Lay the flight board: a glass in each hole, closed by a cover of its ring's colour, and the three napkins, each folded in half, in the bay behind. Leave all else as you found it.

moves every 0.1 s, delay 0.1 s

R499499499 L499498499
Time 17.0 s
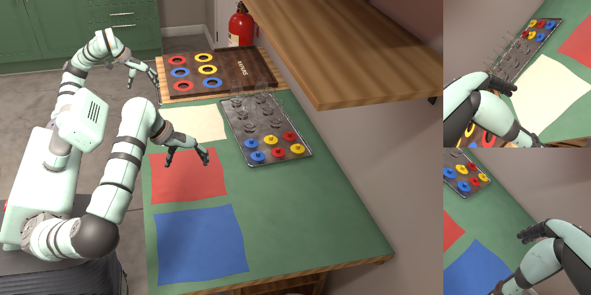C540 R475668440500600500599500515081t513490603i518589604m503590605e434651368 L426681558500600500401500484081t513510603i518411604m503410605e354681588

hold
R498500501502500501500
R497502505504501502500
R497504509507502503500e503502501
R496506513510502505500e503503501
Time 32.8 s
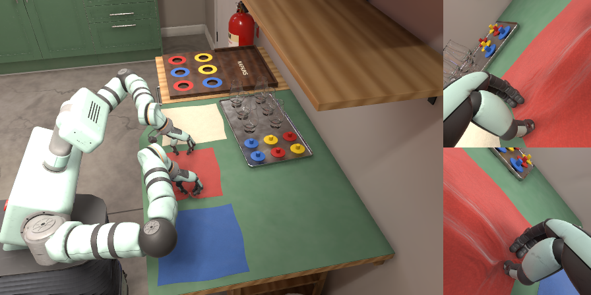C540 R471728468500600501599499515017t513528603i518557604m503558604e459683390 L462728517500600500401500484030t513480604i518440605m503436605e405688580

Lt500507500i500494500
Rm500499500 Lt500507500i500494500
hold
Rt500498500 Lt500501501i500500501m500502501
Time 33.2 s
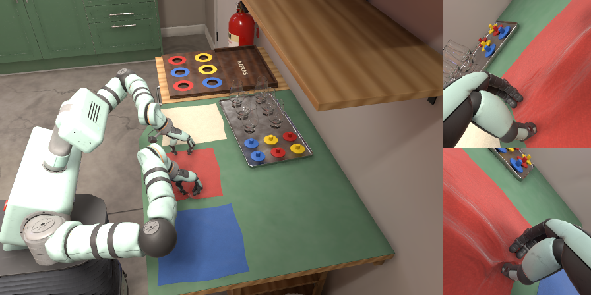C540 R471728468500600501599499515019t513526604i518557605m503557605e459683390 L462728517500600500401500484038t513486604i518435605m503436605e405688580

Rt500497500i500501500m500501500 Lt501489499i500506500m500503500
Rt500494500i500503500m500503500 Lt502476494i500514497m500507498
Rt500492500i500505500m500504500 Lt503466488i499522494m500511497
Rt500492501m500504501 Lt502479493i499517496
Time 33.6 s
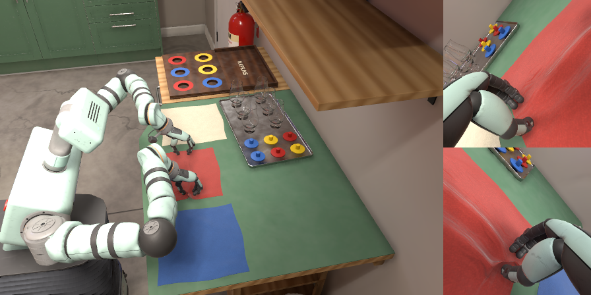C540 R471728468500600501599500515023t513522603i518557605m503559604e459683390 L462728517500600500401500484007t514465600i517447603m503443603e405689580

Rt500493501i500506501m500504501 Lt499518505i500491503m500495502
Rt500494501
Rt500494501i500505501m501504501 Li501487502
Rt500495501 Li501489501m500495501
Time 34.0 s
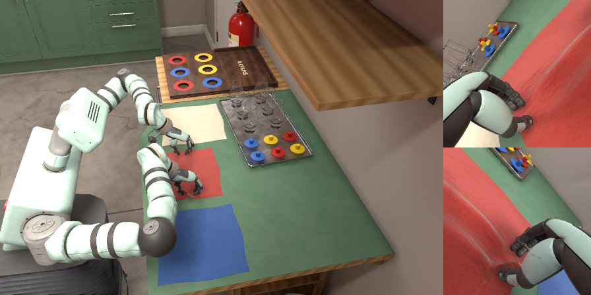C540 R471728468500600501599500515031t513518604i518561605m503561605e459683390 L462728517500600500401500484025t513479604i517442605m503440605e405688580

Rt500495501 Lt499506500i501492500
R500499499 L500499499t499506500m500497501
Ri500504500 Lt499506500i501496501m500497501
Rm499502501
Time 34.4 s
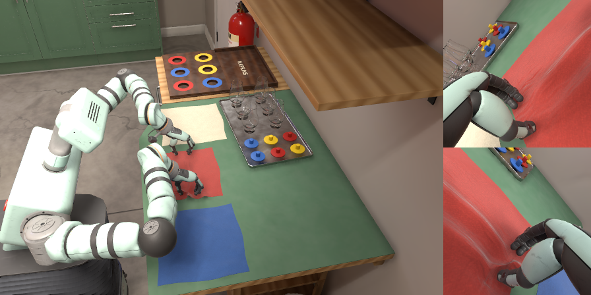C540 R471727468500600500599500515035t513515605i518564606m504563605e459683390 L462728517500600500401500484034t513484604i518436605m503439605e405688580

Ri500501500 L499499500
Rt499498500i500498500m499501500 Lt500499500i500499500
Ri500497500 Lt500498500
R499500500t500507498i500496499m500498499 Lt500496500i499504500m500502500
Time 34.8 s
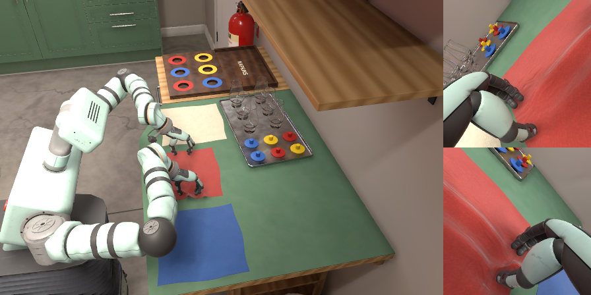C540 R471727468500600500599500515037t513514605i518563606m503563605e459683390 L462727517500600500401500484035t512485604i518436606m503438605e405688581

R498501500t501522494i500488497m500492498 L499500499t500495500i499506500m500505500
R498501499t504536487i499480494m501487496 L499501499
Rt505537482i499477491m501485495 Lt500496500i500507499m500505499
Rt504525487i499482493m500487496 Lt500496500i500503499m500505500
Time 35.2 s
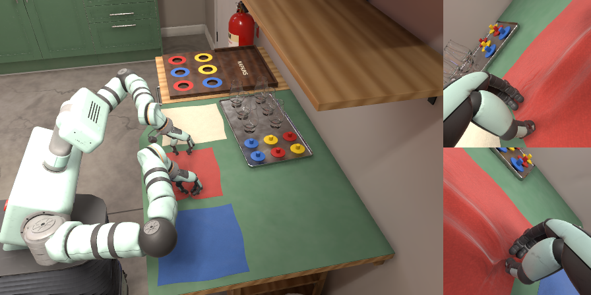C540 R471728468500600500599500515000t515543596i517548601m504552602e459683390 L462727517501600500401501484027t512480604i518437606m503442605e405688580

Rt502515492i500485494m500491498 Lm500505500
Rt503515492i501483493m500493499 Lt500496500i500502499m500504500
Rt503516491i501482492m500493498 Lt500496500i499500500m500505500
Rt503518489i500480491m500493498 Lt500496500i500499500m500501500
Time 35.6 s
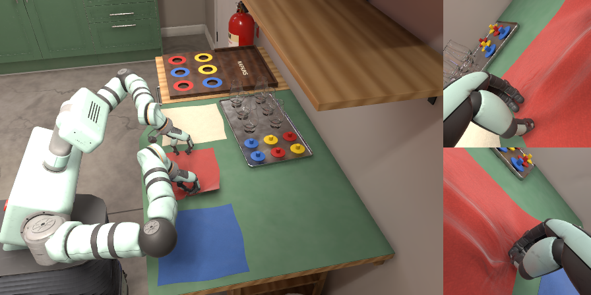C540 R471728468500600500599500515000t514545597i517548603m504544601e459683390 L462727517500600500401500484023t513478605i518439605m503446605e405688580

Rt503518488i500479490m500494498 Lt500495500
Rt504519488i498479490m501495499 Lt500494500
Rt504520487i499478489m501495498
Rt499491507i500500502m500503505 Lt500494498i500502500m500502499
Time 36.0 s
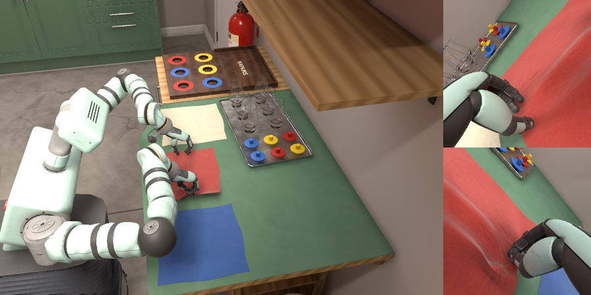C540 R471728468500600500599500515000t514545598i518547604m504541601e459683390 L462727517500600500401500484021t513476605i518439605m503445606e405688580

Ri500499501m499502504 Lt502478492i499513497m500508497
Rt499493505i500498501m499501503 Lt505465482i499522493m501513495
R500501500t499498502i500495500m499497501 Lt506465478i499524490m501513494
R499499499t500500501 Lt504478486i500517493m500510496
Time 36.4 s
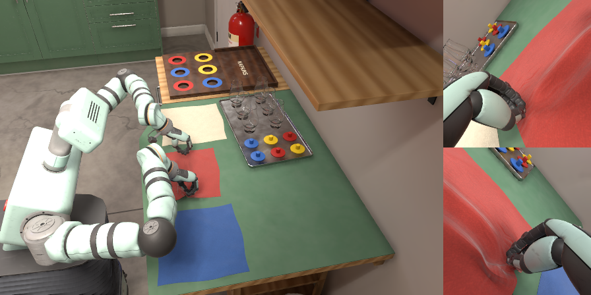C540 R471728468500600501599500515000t513540604i518546606m503541605e459683390 L462728517500600500401500484000t514454597i516450602m504456602e405689580

Ri500494499m500497500 Lt503483489
Rt500502500i500493498 Lt504482488i500518492m500506498
Ri500493498 Lt504483489m501504499
Rt501509496i498491496m501497498 Lt503491495i497506498m501504499
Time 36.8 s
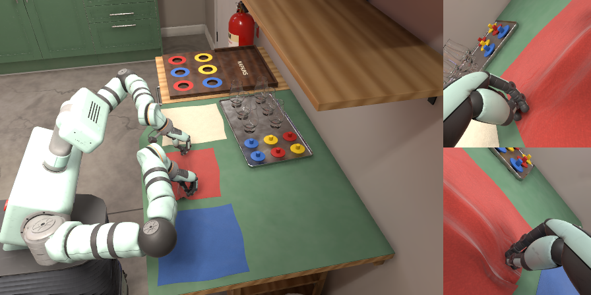C540 R471727468500600500599500515000t513539605i519545606m503538605e459682390 L462728517500600500401500484000t515440589i519464597m504462599e405689581

Rt503524487i497481491m501492495 Lt501496499i498502501
Rt505537476i496471483m502486491 Lt497526515i499486508m499492506
Ri497471484m501486491 Lt496528515i500492505
R499497499t505529483i497476487m501491494 L499495499t497532514i501491503m499486506
